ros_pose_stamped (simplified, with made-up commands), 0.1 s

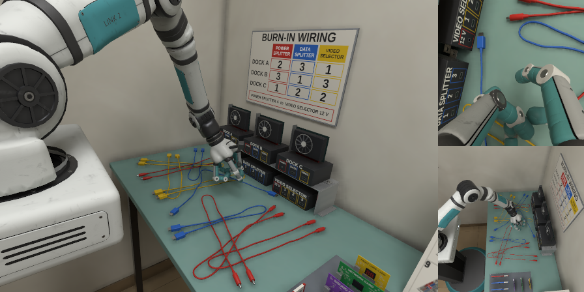R 639 220 881, 41 -38 -83, -62 55 -56, 38, tips 0 28 100, 21 -6 146, 16 22 108, -16 22 108, -22 -7 146. Base. Camera 106 -379 1305, 55 75 -36, 82 -57 6
pose: {position: {x: 0.6393, y: 0.2203, z: 0.8814}, orientation: {x: -0.388, y: 0.874, z: -0.269, w: 0.115}}
gripper: {position: 0.0384}
thumb: {thumb_x: 0.0000, thumb_y: 0.0277, thumb_z: 0.1003}
index: {index_x: 0.0214, index_y: -0.0065, index_z: 0.1462}
middle: {middle_x: 0.0157, middle_y: 0.0220, middle_z: 0.1081}
ring: {ring_x: -0.0157, ring_y: 0.0217, ring_z: 0.1082}
little: {little_x: -0.0216, little_y: -0.0069, little_z: 0.1462}
base: {forward: 0.0000, left: 0.0000, turn_left: 0.000}

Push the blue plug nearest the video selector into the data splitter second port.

pose: {position: {x: 0.6707, y: 0.2093, z: 0.8805}, orientation: {x: -0.492, y: 0.815, z: -0.261, w: 0.156}}
gripper: {position: 0.0386}
index: {index_x: 0.0220, index_y: -0.0065, index_z: 0.1455}
middle: {middle_x: 0.0157, middle_y: 0.0221, middle_z: 0.1082}
ring: {ring_x: -0.0156, ring_y: 0.0218, ring_z: 0.1083}
little: {little_x: -0.0224, little_y: -0.0071, little_z: 0.1462}
base: {forward: 0.0001, left: -0.0001, turn_left: 0.000}
